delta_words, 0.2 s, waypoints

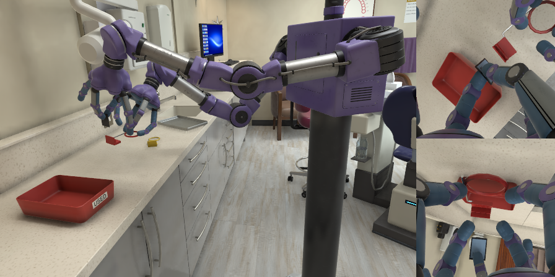R -319 292 1064, -43 73 -53, 49 -31 -82, 66, tips 0 -48 178, 44 6 176, 0 38 175, -38 0 175. L -365 213 964, -38 89 24, 49 -3 87, 0, tips 0 6 179, 116 0 176, 0 -9 179, -116 0 176. Camera 471, -2 32 95, 100 6 0

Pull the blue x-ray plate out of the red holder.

R left 4 down 51 tipnear 3 cw 5 tipright 2 close 16t500506498i493494498m500500500r500500500 L right 0 tipaway 0t500491495i500500500m500513492r500500500
